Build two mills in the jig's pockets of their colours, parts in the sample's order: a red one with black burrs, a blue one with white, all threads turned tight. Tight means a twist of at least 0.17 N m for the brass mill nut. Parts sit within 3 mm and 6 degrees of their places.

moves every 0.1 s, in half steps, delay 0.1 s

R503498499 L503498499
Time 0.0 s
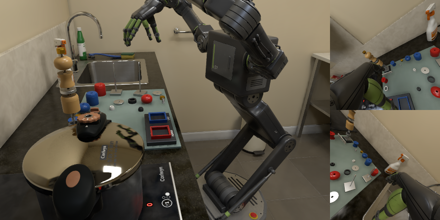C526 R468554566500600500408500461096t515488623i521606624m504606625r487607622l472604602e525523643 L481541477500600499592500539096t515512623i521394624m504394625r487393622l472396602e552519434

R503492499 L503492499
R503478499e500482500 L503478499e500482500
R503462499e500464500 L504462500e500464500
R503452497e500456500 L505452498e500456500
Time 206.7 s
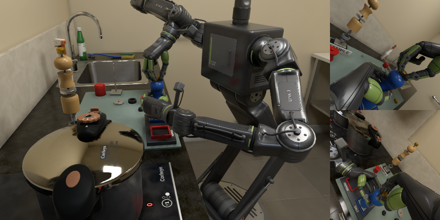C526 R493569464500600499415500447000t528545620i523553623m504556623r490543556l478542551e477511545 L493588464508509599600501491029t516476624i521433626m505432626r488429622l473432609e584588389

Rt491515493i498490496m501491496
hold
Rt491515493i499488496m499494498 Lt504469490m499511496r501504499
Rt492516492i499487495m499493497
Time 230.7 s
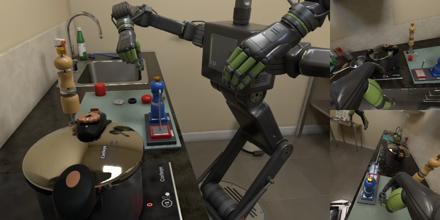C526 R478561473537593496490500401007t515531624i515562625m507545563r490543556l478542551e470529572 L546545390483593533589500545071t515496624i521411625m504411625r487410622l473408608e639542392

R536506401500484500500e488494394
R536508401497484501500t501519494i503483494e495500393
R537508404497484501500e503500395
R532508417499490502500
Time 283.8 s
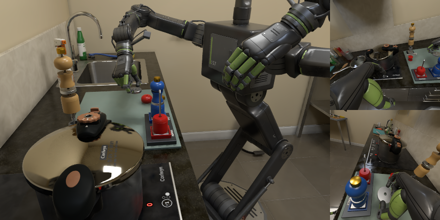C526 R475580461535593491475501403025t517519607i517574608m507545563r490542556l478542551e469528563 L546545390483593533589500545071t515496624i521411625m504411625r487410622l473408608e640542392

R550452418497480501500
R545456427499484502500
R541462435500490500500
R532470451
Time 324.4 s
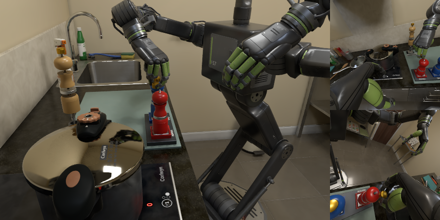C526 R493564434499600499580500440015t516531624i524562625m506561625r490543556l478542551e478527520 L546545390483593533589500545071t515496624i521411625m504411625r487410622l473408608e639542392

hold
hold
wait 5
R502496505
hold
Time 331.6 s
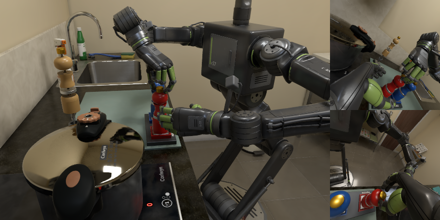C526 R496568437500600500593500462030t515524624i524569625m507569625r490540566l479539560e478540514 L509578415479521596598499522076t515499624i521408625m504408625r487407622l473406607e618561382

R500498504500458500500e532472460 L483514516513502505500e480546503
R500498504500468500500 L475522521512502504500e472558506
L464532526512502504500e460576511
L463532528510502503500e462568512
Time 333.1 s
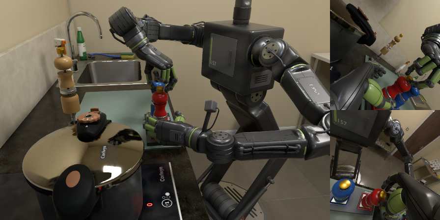C526 R496568437500600500599500483030t515524624i524569625m507569625r490540566l479539560e482536509 L500587422480509598598500520076t515499624i521408625m504408625r487407622l473406607e608580385

R500498504
hold
Rt500504500i500496500m500496500
R500500504
R499500506i500496500m500496500e502490501
Rt500503500i500496500m500496500
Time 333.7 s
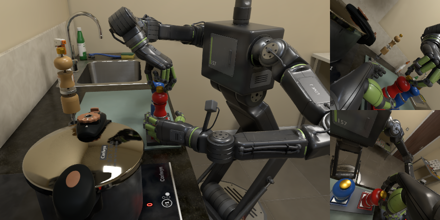C526 R495568438500600500599500483023t515527624i524566625m507566625r490540566l479539560e482535509 L500587422480509598598500520076t515499624i521408625m504408625r487407622l473406607e608580385

Ri500496500m500496500
Rt500503500i500496500m500501500
Rt500499500i500496500
Rt500503500i499499500m500496499
Rt501510497i499496498m499493498r500500497l500500498
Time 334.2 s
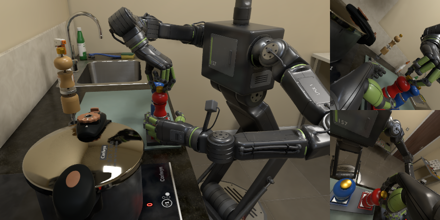C526 R495568438500600500599500483020t515529624i524562626m507565625r490540566l479539560e482535509 L500587422480509598598500520076t515499624i521408625m504408625r487407622l473406607e608580385

hold
R501498503500502500500t501510497i499495498m500494498r500500497l501500497
R503496504500514500500r500500497
R503498504499534502500m500494498r500500497l501500498
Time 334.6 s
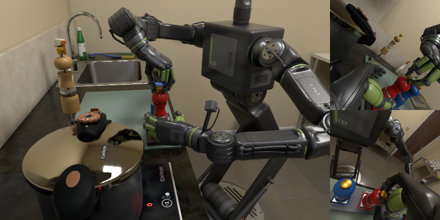C526 R495569438500600500598500481016t515531624i524562625m506563625r490540563l479540557e481535510 L500587422480509598598500520076t515499624i521408625m504408625r487407622l473406607e608580385

R500498504499566502500r500500497l500500498 L500498504
R500498504499592502500t501510497r500500497l500500498e460478585
R500500504496604503500t501511497i499495499m500494498l500500498
R500500504496604503500t501513496i499494498m500493497r500501498l500501498
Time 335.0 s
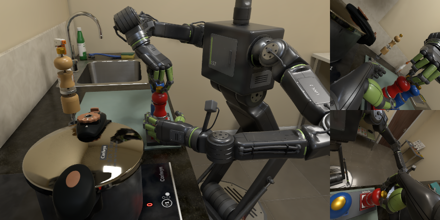C526 R495568438500600501574501433016t515531624i524562625m506563625r490540559l479540554e474530527 L499587422480509598598500520076t515499624i521408625m504408625r487407622l473406607e608580385

R500500504497598501500t501514496i499493498m500492497l500501498e505426555
R498500504499592502500t502515496m499491497r499501498l500501498
R495500504498588504500t502515495r499501499
R495500506498586504500l500501499
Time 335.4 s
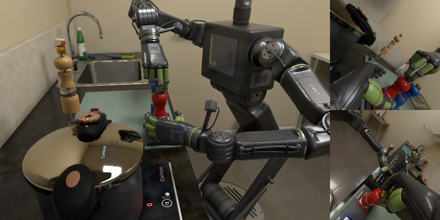C526 R496568438500600500519500402015t514532624i524561625m506563625r490541557l479541552e476518535 L500587422480509598598500520076t515499624i521408625m504408625r487407622l473406607e608580385

R496500507499586502500r500502499e567410481
R495498504499588502500e579418465
R495498504498592504500
R498498504498598504500t501508498i499495499m501494498
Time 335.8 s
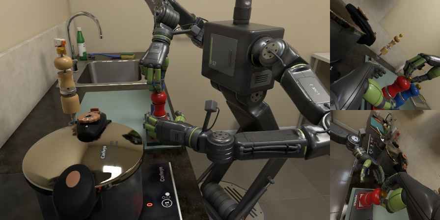C526 R495568438500600500448500414014t515532623i524562625m505562625r490543556l478542551e494496529 L500587422480508598598500520076t515499624i521408625m504408625r487407622l473406607e608580385

R498496504496602503500t501510497i498494498m500494497e544500428
R499496502496604503500t501508498m500494497e509542423
R502496501496604503500t501510497m500493497e496566417
R504494502496604503500t501513496i499493498m500493496e500578414
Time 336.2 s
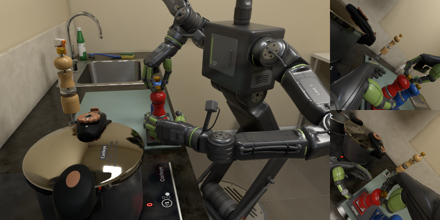C526 R495568438500600500403500475015t514532623i524561625m506562625r490543556l478542551e499501513 L500587422480509598598500520076t515499624i521408625m504408625r487407622l473406607e607580385

R505492503496600503500t502515496m500492496e502586418
R504492505499564502500e505558446
R502494505502524501500t503514496m500491496e505524478
hold
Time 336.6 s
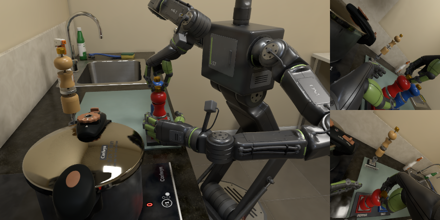C526 R495569437500600500405500533015t514533624i524562625m506563625r490543556l478542551e498513502 L499587422480508598598500520076t515499624i521408625m504408625r487407622l473406607e608580385

R501494507499500502500
hold
hold
R499494502500486500500t502511497i498494498m500492497 L497500523t500495500i500506500m500505500r500504500l500503501
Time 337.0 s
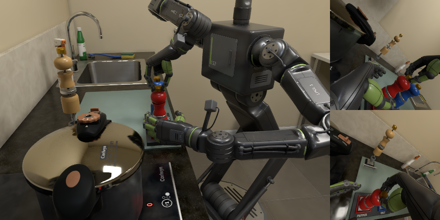C526 R495569438500600500406500533015t514532624i524562625m506563625r490543556l478542551e498513502 L500587422480509598598500520076t515499624i521408625m504408625r487407622l473406607e608580385

R501494503500468500500t501504499i499498499m500497499 L493502544e494522508
R500494504501438498500t500499500i500501500m500501500 L490502558t500495500i500506500m500505500r500505500l500507502e492538516
R502496505504410497500t499497500i500503500m500503500e444508556 L489500560t500495500i500506500m500505500r500505500l500508501e489538517
R502498505503398499500t499496500i500504500m500505500 L493500548i500506500m500505500r500505500e491528513
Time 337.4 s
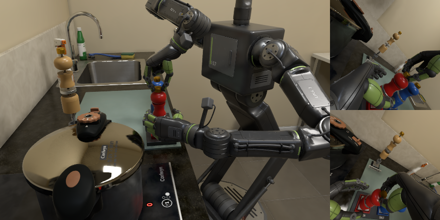C526 R495569438500600500400500508017t515531624i524563625m506563626r490543556l478542551e494512508 L498588429481508598598500519066t515494624i521414625m504413625r487412622l473410609e606584387

R501502503501396498500t499495500i500505500m500506500r500498503l500500502 L495500531t500496500i500505500m500505500r500505500l500504500e494518508
R504502500502394496500t500496500m500504500r500498506l500499503 L498500517t500496500i500505500m500505500r500505500l500504500
R504504500502396496500t501497500r500500505l501497504 L500498504t500496500i500505500m500505500r500505500l500505500
R504502502502396496500t501499500r500500503l501498505 Lt500496500i500505500m500505500r500505500l500504500
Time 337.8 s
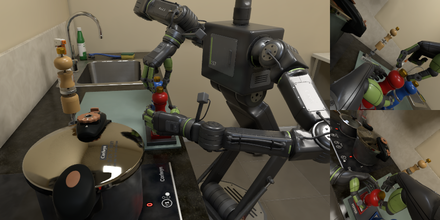C526 R495568438500600501431500428030t514524624i524569625m506569626r490541560l478541554e478520527 L497588437480509598598500520052t515488624i521422625m504420625r487419622l473419609e605588389

R504502505502398496500r500500502l500500503 Lt500496500i500505500m500505500r500505500l500504500
R505500503502402496500t500501500r500500502l500500503 Lt500496500i500505500m500505500r500505500l500504500
R504500502502408496500r500500502 Lt500496500i500505500m500505500r500505500l500504500
R504500502501406498500r500500502 Lt500496500i500504500m500505500r500506500l499504500
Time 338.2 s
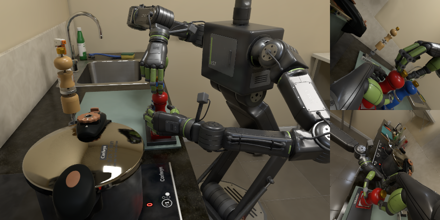C526 R495568438500600501490501401030t515524624i524569625m506570626r490541563l478540558e472529533 L497588437480509598598500520043t515484624i521427625m504426625r487424622l473424609e605588389

R502498501501406498500l500500501 Lt500495500i500504500m500505500r500501500l499504500
R501498503501402498500r500499501 Lt500495500i500504500m500505500l500505500
R503498504501398498500r500499501e523520438 Lt500495500i500505500m500505500l500505500
R503498504501394498500 Lt500495500i500499500m499500500l500505500
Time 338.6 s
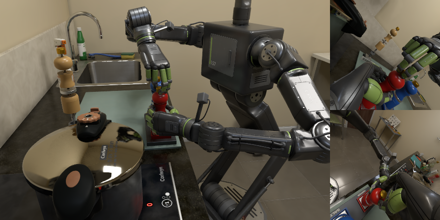C526 R495569438500600501566500424030t515524624i524569625m506570626r490541565l478539559e473541523 L497588436480509598598500520032t515479625i521432626m504432625r487426622l472430609e605588389

R503496504503394499500e554478413 Lt500490498i500505499m500502499r500502499l500505500
R502498505501414498500e552464426 Lt502478494i500512497m500506498r500504499l500501500
R500494504500458500500 Lt503468489i500519494m501510496r501505499l500502500
R500496504499490502500 Lt503470489m501511496
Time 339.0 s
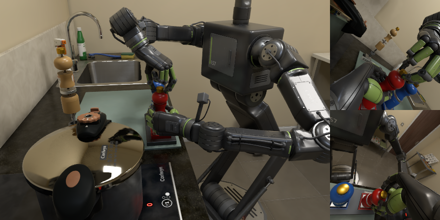C526 R495568438501600500598499482030t515524624i524569625m506570626r490540566l478539559e482537509 L497588436480509598598500520028t515475624i521432626m504432626r487428621l473433609e605588389

Lt503470489i499521493m500513495
Ll499502500
Lm500512496
hold
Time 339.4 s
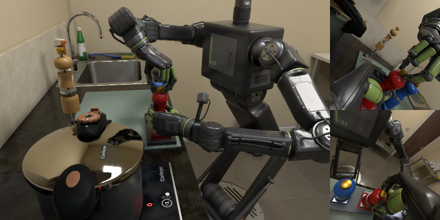C526 R495568438500600500599500484030t515524624i524569625m506570626r490540566l478539559e482537509 L497588436480509598598501520027t515475624i520433625m504432625r488428621l473434609e605588389

hold
Rt500503500i500497500m500496500 Ll500503499
Rt500504500i500495500m500494500
Rt500504500i500495500
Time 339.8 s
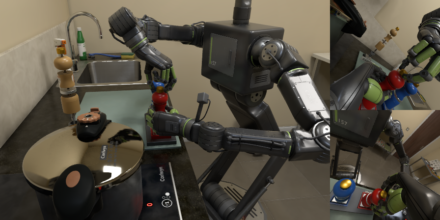C526 R495568438500600500599500483024t515527624i524566625m506566626r490540566l478539559e482537509 L497588436480509598598501520027t516475624i520433625m504433625r488428621l473435609e605588389

Rt500504500i500495500m500494500 Ll499501500
Rt500504500i499495500m500494500
Ri499500500m500499499
Rt500504499i499497499m500497498
Rt501511497i499494498m500494497r500500498l501500498
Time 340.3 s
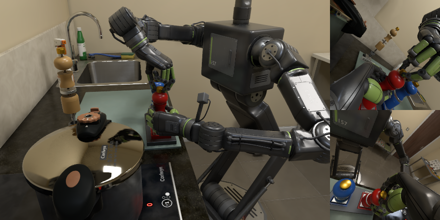C526 R495568438500600500599500483019t515530625i524564626m506563626r490540566l478539559e482537509 L497588436480509598598501520027t516474624i520433625m504432625r488428621l473435609e605588389

Rt502517494i499490497m500490496r500500497
R500498504500510500500r500500497l501501497e496494507
R500498504500526500500t501517495i498490497m499490496r500500497e485490524
R500500504499556502500t501516495r500500497l501500498
R500500504498586504500r500500497l500500498e457484582
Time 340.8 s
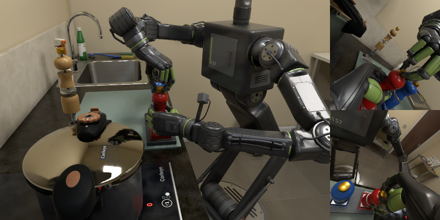C526 R495568438500600501595500469015t515532624i524562625m506562625r490540562l479540556e478535515 L497588436480509598598501520027t516474624i520433625m504432625r488428621l473435609e605588389

R499500506496602503500r500500497l500500498
R500502504496606503500e480450577
R498502504497600501500r500501498l500501498
R497502505497594501500e514422541
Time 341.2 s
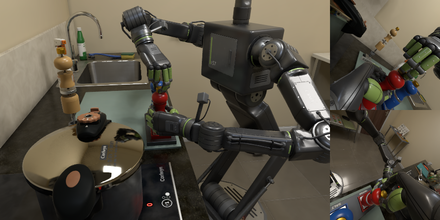C526 R495568438500600500549500413015t515532624i524562625m505561625r490540559l479540554e473525532 L497588436480509598598501520027t516474624i520433625m504432625r488428621l473435609e605588389

R495502504499590502500
R495500504498588504500r499501498l500501498
R495500504498586504500e561408487
R495500506498588504500
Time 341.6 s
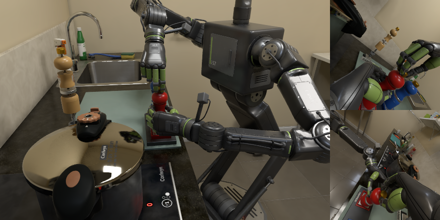C526 R496568438501600500484500401015t515532624i524562625m505561625r490541557l478541551e483505534 L497588436480509598598501520027t516474624i520433626m504432626r488428621l473435609e605588389

R495500506500592504500m500492497r500502499
R495498506500596504500
R495498504498602504500e556486432 Lm500513495r499504499
R498496504498604504500e524528424
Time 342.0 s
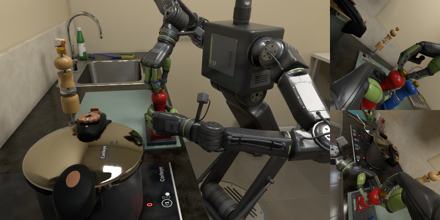C526 R496568438501600500424501435015t516531624i524562625m506560625r490543555l478542551e497496523 L496588436480509598598501520027t516474624i520432626m504432626r488428621l473435609e605588389

R498496504498606504500e503558416
R499494502498604504500t500517494m500493497e501576412
R501494503498604504500e506586415
R504494505500578504500
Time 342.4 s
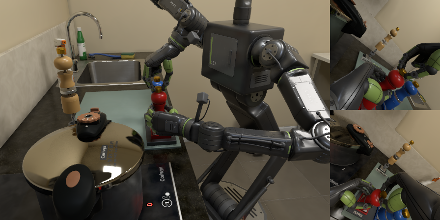C526 R495569437501600499400501508015t514531624i524561625m506560625r490543555l478542551e497511506 L496588436480509598598501520027t516474624i520432626m504432626r487428621l473435609e605588389

R503494506501534503500e510526472
hold
hold
hold
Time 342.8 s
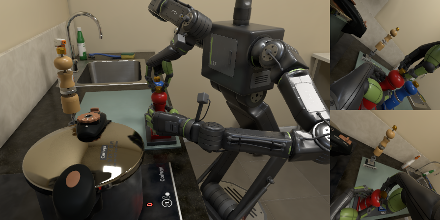C526 R495569438500600500406500533015t514531624i524561625m506560626r490543555l478542551e498514502 L496588436480509598598501520027t516474624i520433626m504432626r487428621l473435609e605588389

R500494504500486500500t502515496i499493498m500494497 Lt501471490r501503500l498501500
R501494503501468498500t501506499i500497499m500497499
R500494504503438499500t500499500i500501500m500501500
R500496504504410497500t499498500i500503500m500503500
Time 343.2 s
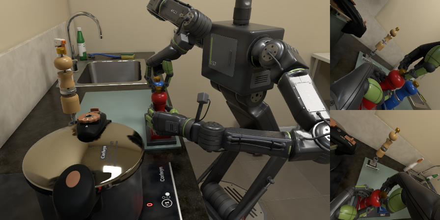C526 R495569438500600500401500517016t514530624i524561625m506560626r490543555l478542551e494513507 L497588436480509598598501520027t516474624i520433626m504432626r487428622l473435609e605588389

R500498504502396496500t499497499i500505500m500505500e430522569
R502500505502392496500t499496499i500507500m500509500r500498504l500499503
R502500505501392498500t500496500m500506500r500499503
R504500502501394498500r500498506l501498506
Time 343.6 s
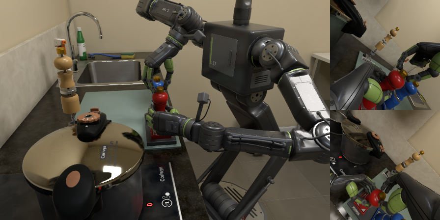C526 R495569438500600500418500443028t514524624i524567625m506568626r490542558l478541552e480518523 L497588436480509598598501520027t515475624i520433626m504433626r487428622l473435609e605588389

R504500502503394499500t501501501m501501500l500499503
R505500503502398496500t501502500
R505498503502402496500r500500502l500500502e473552531
R503498504501406498500r500500502
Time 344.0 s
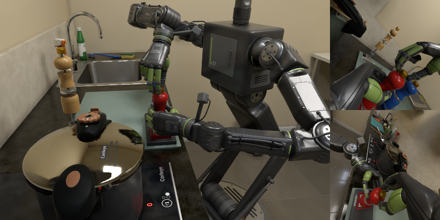C526 R495569438500600501481501402030t515524624i524569625m506570626r490541562l478540556e472529533 L497588436480509598598501520027t515475624i520433626m504433626r487428622l473435609e605588389

R502496501499406497500r500500502
R501498503499404497500r500500502l501500502
R503498504501402498500r500500502
R503496504503398499500e525522434
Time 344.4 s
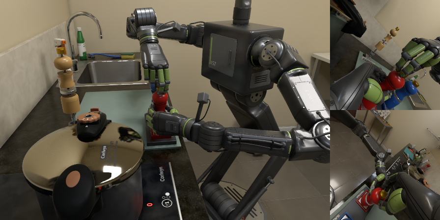C526 R495569438500600500550500413030t515524624i524569625m507570626r490541565l479540559e472541527 L497588436480509598598501520027t515475624i520433626m504433626r487428622l473435609e605588389

R501496503503394499500
R501498503501394498500e553478412
R502498505501416498500e551458428
R500494504500458500500
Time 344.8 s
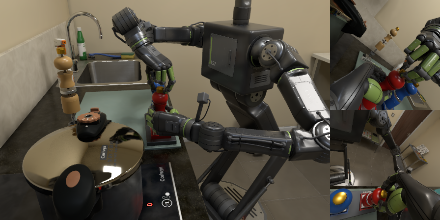C526 R495569438501600501594500466030t515524624i524569625m507570626r490541566l479540559e479540513 L497588436480509598598501520027t515475624i520433626m504433626r487428622l473435609e605588389

Lt502470489r500504499l497501500
hold
hold
Rt500504500i500495500m500494500
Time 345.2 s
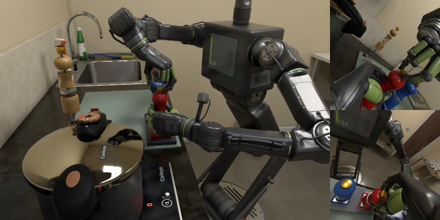C526 R495568438500600500599500484030t515524624i524569625m507570626r490541566l479540559e482536509 L497588436480509598598501520027t515475624i520433626m504433625r487429621l473435609e605588389

hold
Rt500504500i500495500m500494499
Rt500504500i500495500m500499499
Ri499500500
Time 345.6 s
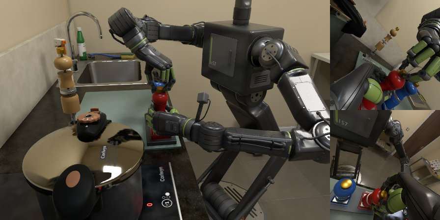C526 R495569438500600501599500484022t515528624i524565625m507565626r490541566l479540559e482536509 L497588436480509598598501520027t515475624i520433626m504433626r487429621l473435609e605588389

Rt500503500i499501500
Rt500499500i500498499
Rt500505499i500493499m500497499r500500499l500500499
Rt501512496i499491498m499493498r500500497l500500497
Rt502518494i498489497m499491497
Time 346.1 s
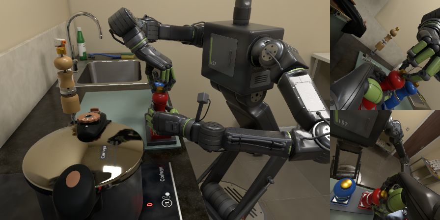C526 R495569438500600501599500484017t515532624i524563626m506564625r490541565l479540558e482536509 L497588436480509598598501520027t515475624i520433626m504433626r487429621l473435609e605588389

R500498504500506500500r500500497l501500497
R501498503497518501500t501513496m500493498r500500497e488492519
R501498503497542501500t501510497i499492498m500495498l501501498
R500498504499576502500t501512496i498491497m500494498r500500497l500500498
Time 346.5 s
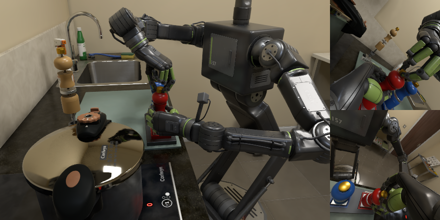C526 R495569438500600500595500468015t515532624i524562625m506563625r490540561l479540555e479536514 L497588436480509598598501520027t515475624i520433626m504433626r487429621l472435609e605588389

R500500504498598504500t501514495l500500498e460476585 Lt503470489m501513494r500503500l496502500
R500500504498606504500t502516495i498490497m500493497r500501497l500500498
R498500504496602503500l500501498e491440570
R498500504496596503500
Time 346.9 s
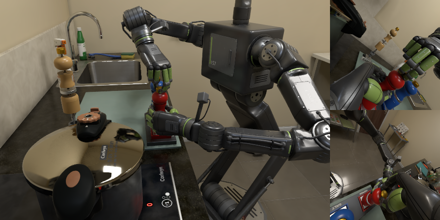C526 R495568438500600501555501417015t515532624i524562625m506563625r490541558l479540553e473531528 L497588436480509598598501520027t515475624i520433626m505433625r487429622l472435609e605588389

R498500504497592501500t501516495r499501498l500501499e524414531
R495500504499588502500
R493500505498586504500
R495500504498586504500e566416478
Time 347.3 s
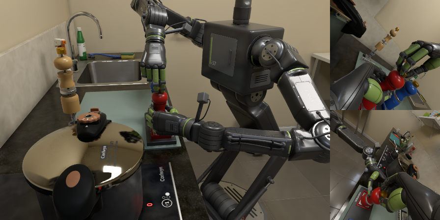C526 R496568438501600500483500402015t515533624i525562625m506562624r490542556l478541551e481508535 L496588436480509598598501520027t515475624i520433626m505433625r487428622l472435609e605588389

R495498506498590504500
R493498505500594504500
R493498505500600504500e566470435
R494496503499606506500e537512425
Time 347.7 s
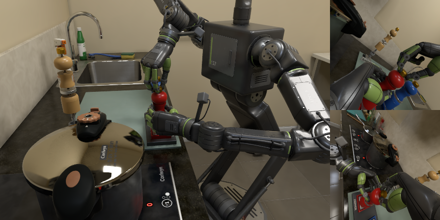C526 R496568438501600500430501428015t516532624i525562625m506562624r490542556l478541551e493497528 L496588436480509598598501520026t516474624i520433626m505433625r487428622l472435609e605588389

R496496503499606506500e510548417
R498494504498604504500e500570414
R500494504498606504500e502584413 Lt501471490r501505499l497502500
R502494505498594504500e512576425
